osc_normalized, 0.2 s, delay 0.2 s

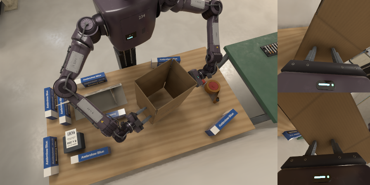R 505 -135 244, -19 97 -18, -86 -8 50, 50. L 459 156 243, -1 -98 -19, -86 -8 50, 50. Base. Camera 674 -261 1069, -35 16 -92, 48 88 -3

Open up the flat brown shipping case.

[0.000, -0.002, -0.001, 0.000, 0.000, 0.000, 0.09, -0.007, -0.001, -0.004, 0.000, 0.000, 0.000, 0.08, 0.000, 0.000, 0.000]
